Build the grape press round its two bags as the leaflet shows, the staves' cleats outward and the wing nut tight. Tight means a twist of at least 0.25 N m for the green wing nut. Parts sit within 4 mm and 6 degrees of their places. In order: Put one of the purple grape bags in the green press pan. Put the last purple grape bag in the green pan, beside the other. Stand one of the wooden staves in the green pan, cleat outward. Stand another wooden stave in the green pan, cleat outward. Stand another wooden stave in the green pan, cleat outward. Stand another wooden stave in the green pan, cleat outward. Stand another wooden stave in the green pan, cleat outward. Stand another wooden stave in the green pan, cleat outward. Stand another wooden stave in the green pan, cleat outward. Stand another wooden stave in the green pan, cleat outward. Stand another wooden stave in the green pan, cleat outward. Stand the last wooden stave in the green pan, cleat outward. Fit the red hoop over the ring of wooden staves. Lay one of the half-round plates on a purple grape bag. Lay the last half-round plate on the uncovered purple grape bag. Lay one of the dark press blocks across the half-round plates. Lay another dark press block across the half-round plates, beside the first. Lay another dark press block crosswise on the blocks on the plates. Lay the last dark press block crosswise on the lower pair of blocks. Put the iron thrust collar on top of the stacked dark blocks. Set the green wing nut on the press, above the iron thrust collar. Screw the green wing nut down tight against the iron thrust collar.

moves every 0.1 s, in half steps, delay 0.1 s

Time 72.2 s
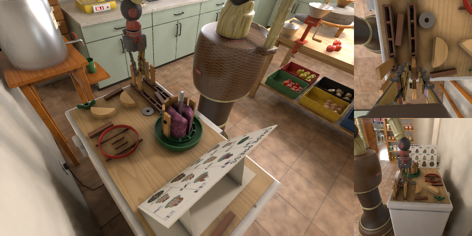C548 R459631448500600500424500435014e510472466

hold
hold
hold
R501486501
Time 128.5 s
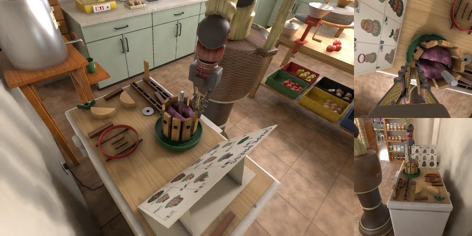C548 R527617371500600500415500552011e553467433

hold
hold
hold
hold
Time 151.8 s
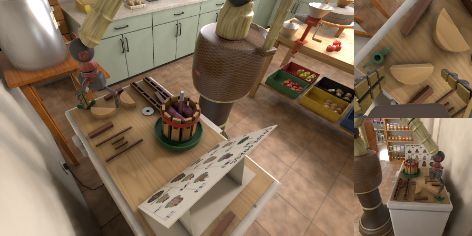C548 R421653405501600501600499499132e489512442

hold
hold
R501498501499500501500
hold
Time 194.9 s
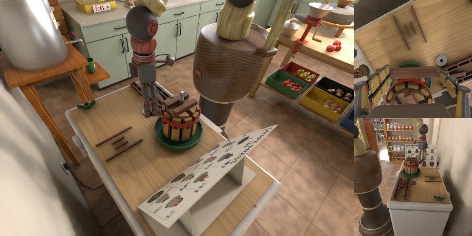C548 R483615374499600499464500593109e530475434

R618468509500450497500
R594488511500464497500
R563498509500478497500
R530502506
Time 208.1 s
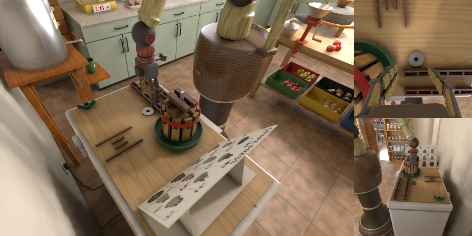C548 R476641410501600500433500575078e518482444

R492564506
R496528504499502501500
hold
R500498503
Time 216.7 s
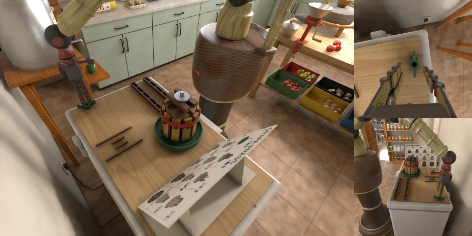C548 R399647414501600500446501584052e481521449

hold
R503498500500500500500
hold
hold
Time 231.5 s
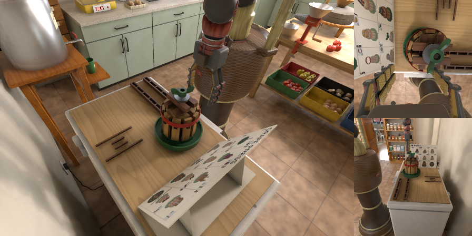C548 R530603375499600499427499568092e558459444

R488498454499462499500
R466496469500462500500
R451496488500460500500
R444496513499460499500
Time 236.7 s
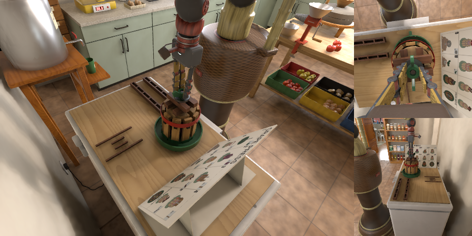C548 R511604380500600500559500419030e549460444

R500496506500504500500
R500496506500524500500
R502496504500552500500
R502496504500580500500
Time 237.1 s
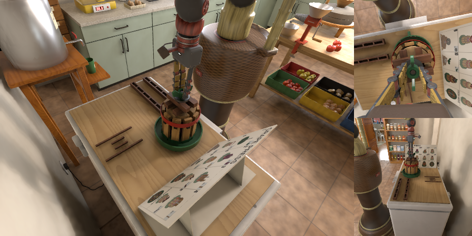C548 R511604380500600500550500414030e549460444

R502496504500600500500
R502496504500608500500
R502496504500610500500
R502496504499610501500
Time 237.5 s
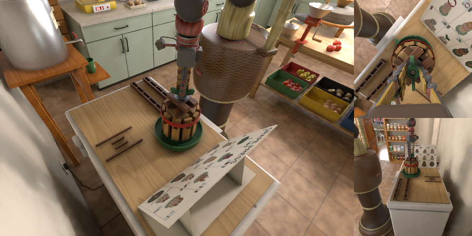C548 R511604380500600500475500403030e549460444

R502496504499610501500
R502496504500610500500
R500496503500610500500
R500496503500610500500
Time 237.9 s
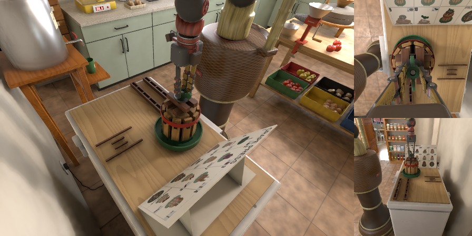C548 R511605380500600500415500448030e549460444

R500496503500610500500
R500496503499612501500
R500496503499612501500
R500496503499610501500
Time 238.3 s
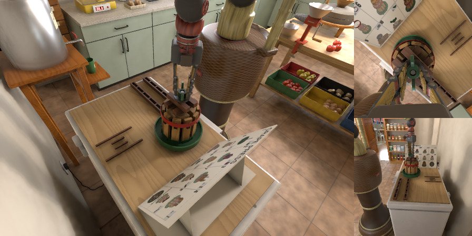C548 R512605380500600500401500513030e549460444

R500496503500608500500
R502496504501594499500
R500496503500576500500
R499496501499546501500
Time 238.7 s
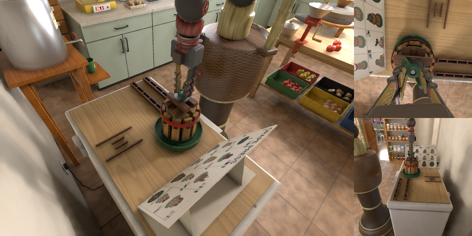C548 R512605380500600500430500572032e549460444

R494496503499522501500
Re500512497
hold
hold
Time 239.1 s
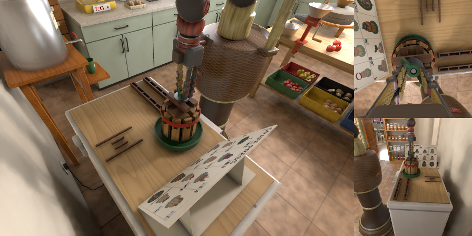C548 R512605380500600500440500580033e549460444

hold
R493496502500506503529
hold
hold
R493496502499504501500
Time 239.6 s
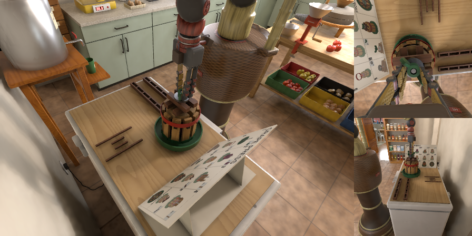C548 R512605380500600500441500581035e549461444

hold
hold
R503498503
hold
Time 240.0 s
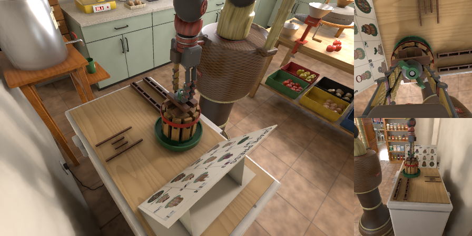C548 R511605380500600500442500581062e549461444

R504486504
R502468504
R503446508
R511426521
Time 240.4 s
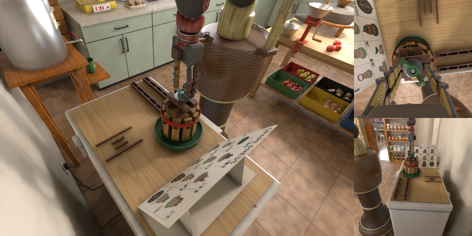C548 R511601380499600499442500581062e550460445

R524418542
R539418567
R550424585
R554428589
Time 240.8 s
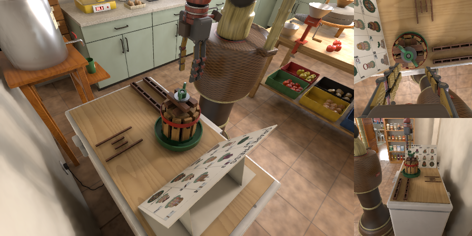C548 R517586389499600499442501581062e558451458

R547438576
R533456555
R518474533
hold
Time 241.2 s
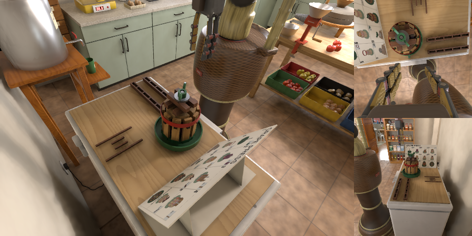C548 R525575403499600498442501581062e569445476

R502496504
hold
hold
hold
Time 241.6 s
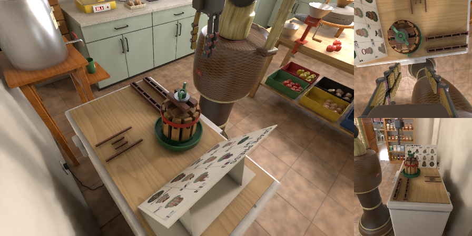C548 R526575403500600499442500581062e570445478

hold
R502496504
R502498504
hold
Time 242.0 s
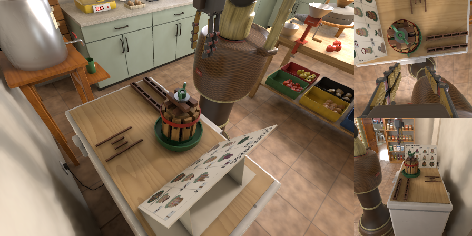C548 R526574404500600499442500581062e570445478

hold
hold
hold
hold
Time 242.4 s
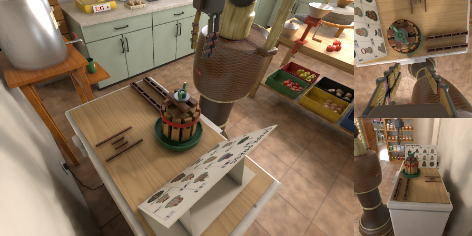C548 R526575404500600499442500581062e570445478

hold
hold
hold
hold
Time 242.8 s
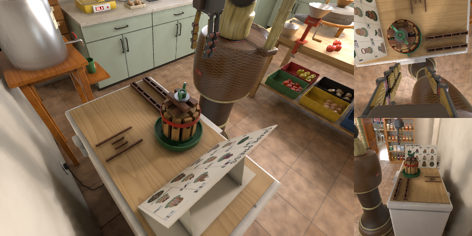C548 R526575404500600499442500581062e570445478

done
